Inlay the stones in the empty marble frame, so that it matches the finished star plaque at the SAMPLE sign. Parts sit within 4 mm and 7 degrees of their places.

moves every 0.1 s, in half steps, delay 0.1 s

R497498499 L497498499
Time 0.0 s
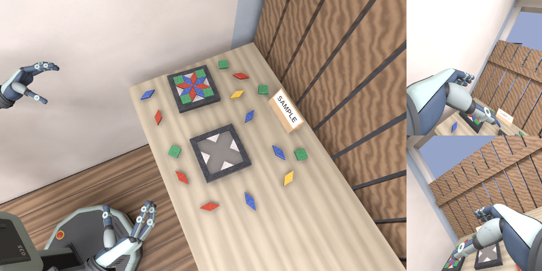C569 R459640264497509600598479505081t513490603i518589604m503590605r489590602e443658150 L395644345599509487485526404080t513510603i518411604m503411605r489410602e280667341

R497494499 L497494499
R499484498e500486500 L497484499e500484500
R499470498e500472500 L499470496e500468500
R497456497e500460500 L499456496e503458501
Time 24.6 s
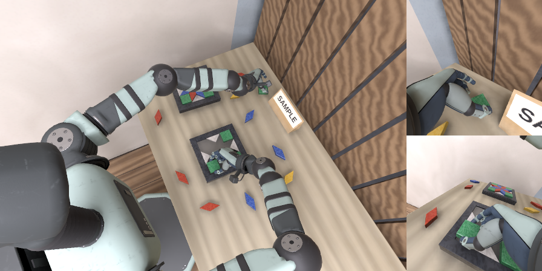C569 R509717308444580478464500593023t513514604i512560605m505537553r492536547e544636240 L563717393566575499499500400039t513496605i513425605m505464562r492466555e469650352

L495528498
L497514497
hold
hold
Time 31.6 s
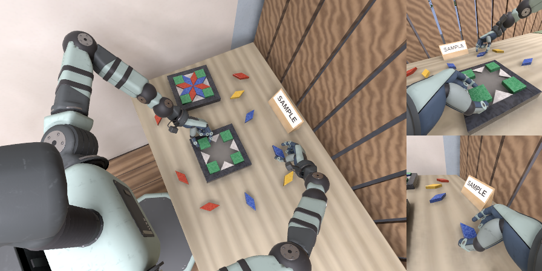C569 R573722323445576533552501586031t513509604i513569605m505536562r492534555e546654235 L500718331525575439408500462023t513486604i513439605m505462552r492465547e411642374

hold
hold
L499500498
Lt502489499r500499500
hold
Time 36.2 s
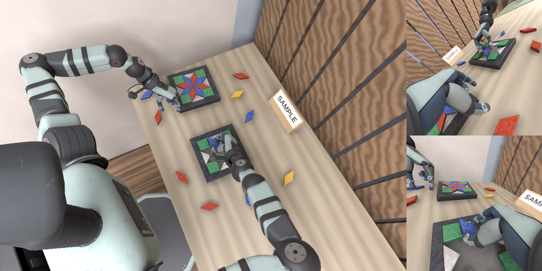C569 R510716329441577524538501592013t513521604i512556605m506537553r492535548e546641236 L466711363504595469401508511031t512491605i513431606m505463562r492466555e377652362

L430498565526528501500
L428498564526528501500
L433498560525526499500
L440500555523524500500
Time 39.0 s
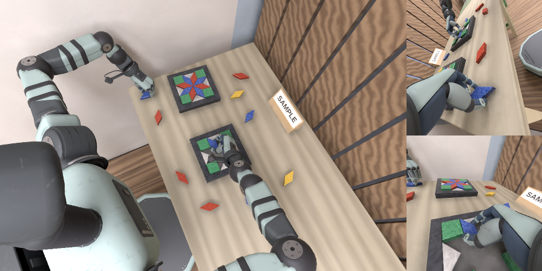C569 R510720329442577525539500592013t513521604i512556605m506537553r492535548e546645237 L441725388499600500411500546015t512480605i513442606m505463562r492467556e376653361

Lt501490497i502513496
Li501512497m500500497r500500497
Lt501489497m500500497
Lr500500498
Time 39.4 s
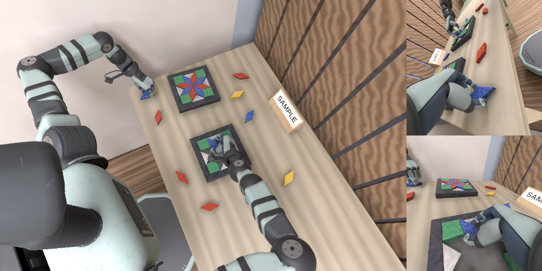C569 R510720329442577525539500592013t513521604i512556605m506537553r492535548e546645238 L441725388499600500411500546013t513480604i513444605m505463560r492466553e376653361

Lm500500497r500500498
Lr500500498
Rt500508498i501492498r500501499 L500494496
Rt500503500i501497500r500501500 L504482494m500500498r500500498
R499500498t500499500i500501500r500499500 L511466489
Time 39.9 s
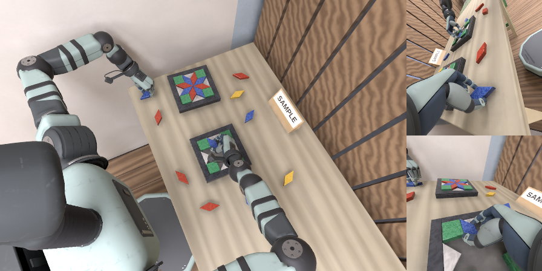C569 R510720330442577525539500592013t513521604i512556605m506537553r492536547e546645238 L441725388499600500411500546013t513479604i512444605m506463557r492466551e376653361

Rr500499501 L531448473
Ri500501500 L551436459500498500500t500489498m500500498r500499498
Rt500499500i500501500 L567448447
R500494496t501497500i500504500 L580470440500498500500
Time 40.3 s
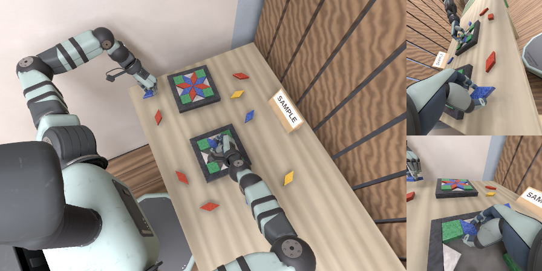C569 R510720330442577525539500592016t512519604i513558605m506537553r492535548e546645238 L448716383499600500411500545013t513479604i512444605m506463555r492466549e376653361

R502474493t501493500i500508500m500499503r500499502 L585488436500498500500
R507454485500502500500t500491500i500511500m500500505r500499504 L585494436i502511497m500499499r500499499
R520452462499506498500i500508500m500500505r500499505 L584498434499498498500
R536464437499510498500m500500505r500499505 L587498435499496498500
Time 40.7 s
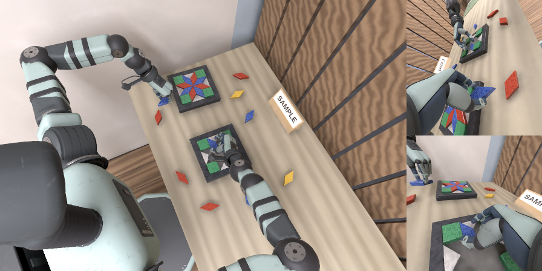C569 R510716328442578525539500592025t513513604i513565605m506537556r492534550e546641236 L465712371499600500410499544013t512479604i512444605m506463553r492465548e382646365

R547482416499512498500m500500504 L585498436e581456527
R555492402499514498500m500500503r500500502 L587498435500498500500
R560498398499514498500m500500502e508496392 L588498433499498498500
R559500401497516499500e500498393 L585498436499496498500
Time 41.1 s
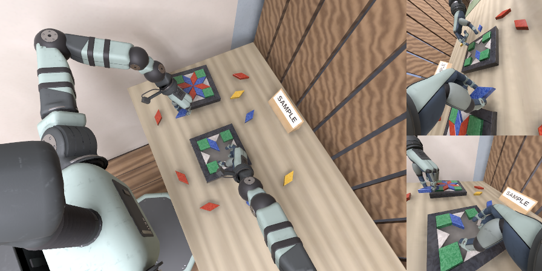C569 R520711313446579529547500588031t512509604i513569605m506537561r492533555e550635219 L483712358498600500409499542013t512479604i513444605m506462553r492464547e399636371

R558500399497516499500r500500501e491500392 L583498437
R556498400497514499500e483502393 L584498438501498497500
R555498402497514499500e476504398 L584498438501498497500
R550500413499514498500 L584500438500496500500
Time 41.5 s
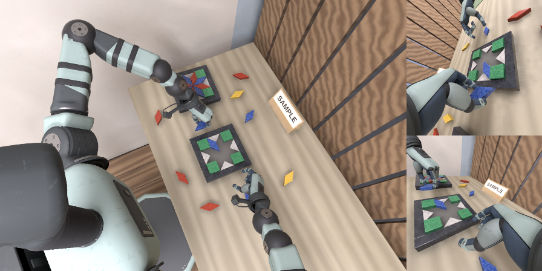C569 R533711292450580534557501582031t512509604i513569605m506537562r492534555e548636195 L501712345499600500409499540013t512479604i513444605m506462553r492464547e420631372

R537506435499510498500 L578510441
R522516457497506499500 L571520445
R510532481 L552518461
R500544496 L532512477501498497500
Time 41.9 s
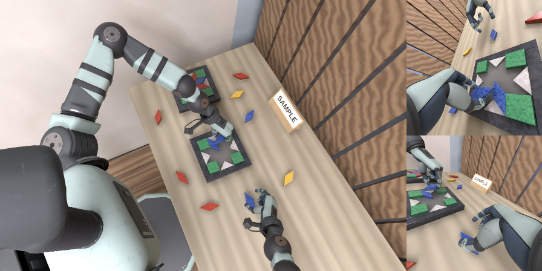C569 R541713278453580537563501578031t512509604i513569605m506537562r492534556e543637180 L518714332498600500408499539013t512479604i513444605m506462553r492464547e441630368

R496542501 L514506491
R496528501
R496514500
hold
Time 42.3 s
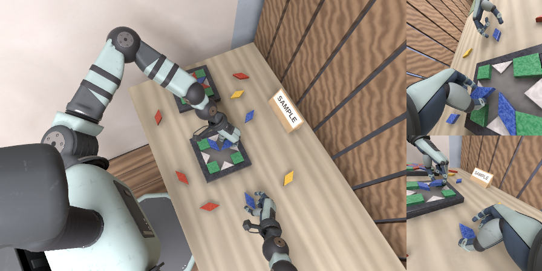C569 R542721277453580537563501577031t512509604i513569605m506537562r492534556e545641183 L523716329499600501407499538013t512479604i513444605m506462553r492464547e447631366

hold
hold
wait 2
R499498503 L496498501
hold
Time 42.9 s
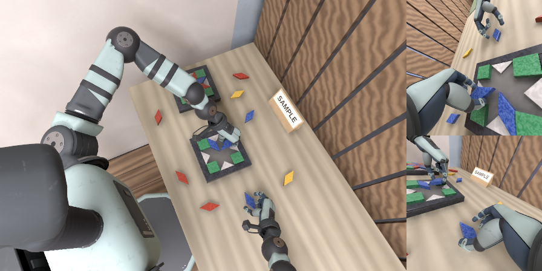C569 R541722277453580537563501577031t512509604i513569605m506537562r492534556e545641183 L523716329499600501407499538013t512479604i513444605m506462553r492464547e447631366

Lt502489497r500499500
hold
hold
hold
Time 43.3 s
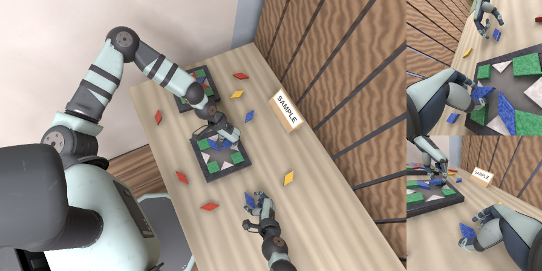C569 R542722278453580537563501577031t512509604i513569605m506537562r492534556e545641183 L522716330499600501408499538013t513479604i513444605m506462553r492464547e446631366

hold
hold
R497508499502500499500t500504500i500496500 L496502501498500501500
R497516499t500507500i500493500 L494506502497500499500
R499518498t500510500i500490500 L496514501
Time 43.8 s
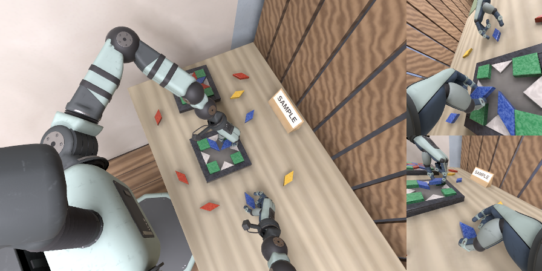C569 R541723277454580537563501577029t512511604i513567605m506537562r492534556e545641184 L522717330499600500407499538013t513479604i513444605m506462553r492464547e446631366

R497514499t500511500i500489500 L497518499
R497508499t500501500i500498500 L498514501
Rt501506499i501494499m500500499r500500498 L498508501
Rt501509498i501491498m500500497
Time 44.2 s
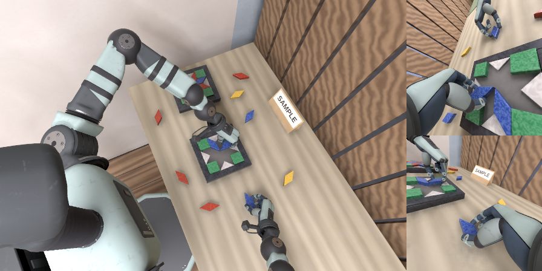C569 R542725277454580538563500577016t512519604i513559605m506537562r492534556e545643185 L522720330500600500408500538013t513479604i513444605m506462553r492464547e446633367

Rt501511498i501489498r500500497 L498500501
Rt501510498m500500497
Rt501511498m500500497r500500498
Ri502490497r500500498
Rm500500497r500500498
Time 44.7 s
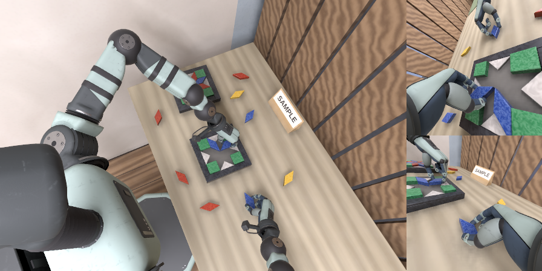C569 R542725277454580538563500577013t513521604i513557605m506537558r492534552e545643185 L522720330500600500408500538013t513479604i513444605m506462553r492464547e447633367

Rr500500498
hold
Rm500500498r500500498
hold
R498496501 Lt500492498i501508498
R496484506m500501499r500501499 Lt500497500i500503500
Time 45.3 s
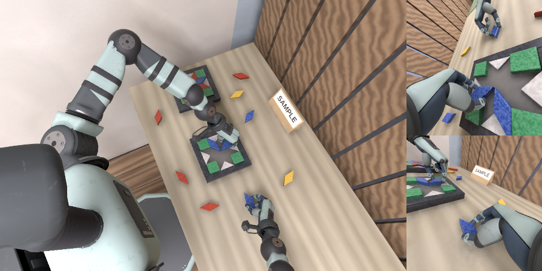C569 R542725277454580538563500577013t513521604i513556605m506537554r492534549e545643185 L522720330500600500408500538013t513479604i513444605m506462553r492464547e447633367

R490468514499498498500 Lt500501500i500499500
R481448535500494500500 L498500501
R472436556500488500500 Lt500501500i500499500
R461448577500484500500r500501499 Li500499500
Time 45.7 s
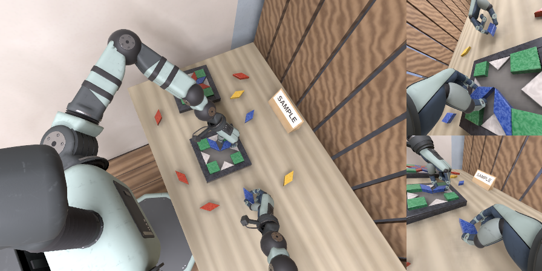C569 R539718282453580536561500579014t513521604i513556605m506538553r492535548e546640186 L522720330500600500407500538016t513481604i513442605m506462553r492464547e447633367

R455470590500482500500 L498494501t500503500i500497500
R454488594500482500500e517498601 L501478504498498501500t500506500i500493500m500501503r500501502
R454496594500482500500 L505460509496498501500t500509500i500490500m500501506r500501504
R453510586500484500500 L518456525493496503500m500502506r500501504
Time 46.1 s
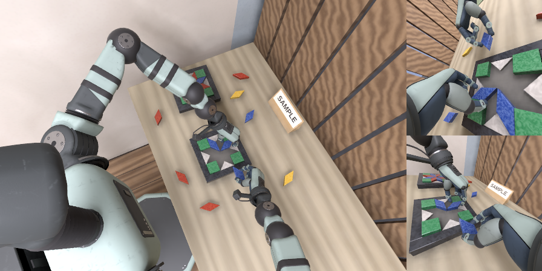C569 R531712301448580530550500586014t513521604i513556605m506538553r492536547e549635203 L523718331500600499407500537022t512485604i513437606m506463554r492464548e446632367

R457518578500484500500 L532462546487494505500m500500506r500501505
R471520558500488500500 L546478566479492506500i500498500r500501504e518516495
R482512537503492501500 L558492579475490507500m500500503r500501504e533534492
R491506516 L562500584476490509500
